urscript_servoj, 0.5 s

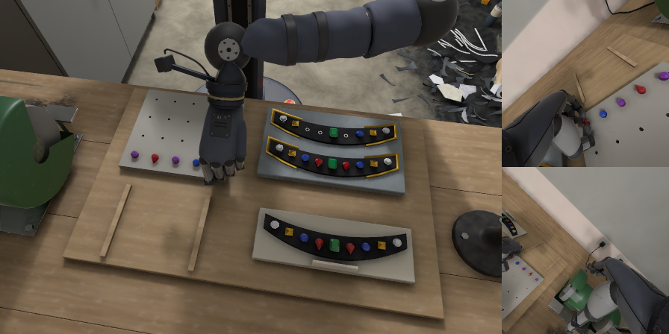R joints 121 65 -75 112 -89 100 -133, 451 -292 343, 0 0 -100, 100 0 0, 96, tips 15 -12 123, 21 106 124, 4 106 125, -13 107 122, -28 104 102. L joints 83 17 -91 100 46 -80 79, 546 -31 24, 0 0 -100, -99 14 0, 6, tips 18 -31 106, 18 -61 108, 7 -44 71, -10 -40 63, -21 -39 57. Torso joints 574. Camera 863 32 585, -50 0 -87, 0 100 0
servoj([2.1137, 1.1342, -1.3036, 1.9548, -1.5459, 1.7485, -2.3242]) # right
rq_move(0) # right
set_thumb([0.015, -0.012, 0.123]) # right
set_index([0.021, 0.106, 0.124]) # right
set_middle([0.004, 0.106, 0.125]) # right
set_ring([-0.013, 0.107, 0.122]) # right
set_little([-0.028, 0.104, 0.102]) # right
servoj([1.4423, 0.3011, -1.5891, 1.7513, 0.8059, -1.3921, 1.3848]) # left
rq_move(239) # left
set_thumb([0.018, -0.031, 0.106]) # left
set_index([0.018, -0.061, 0.108]) # left
set_middle([0.007, -0.044, 0.071]) # left
set_ring([-0.010, -0.040, 0.063]) # left
set_little([-0.021, -0.039, 0.057]) # left
set_torso([0.574])

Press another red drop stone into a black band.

servoj([2.1188, 1.1272, -1.3020, 1.9474, -1.5438, 1.7545, -2.3248]) # right
servoj([1.5020, 0.4725, -1.5347, 1.9156, 0.8910, -1.4266, 1.3343]) # left
rq_move(255) # left
set_thumb([0.018, -0.035, 0.106]) # left
set_index([0.018, -0.058, 0.107]) # left
set_middle([0.007, -0.044, 0.067]) # left
set_ring([-0.010, -0.041, 0.060]) # left
set_little([-0.021, -0.040, 0.054]) # left
set_torso([0.571])
